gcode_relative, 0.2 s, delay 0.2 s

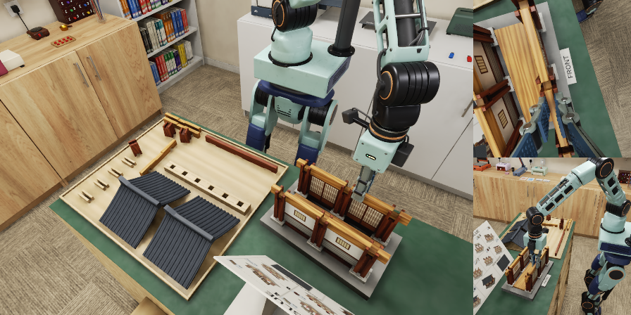R 407 385 146, 0 0 -100, -99 11 0, 11. Base. Camera 880 407 691, -54 -43 -72, -57 82 -6

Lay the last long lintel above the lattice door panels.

G91 G1 X0.0 Y0.0 Z0.0 A0.0 B0.0 C-0.5 S26.1
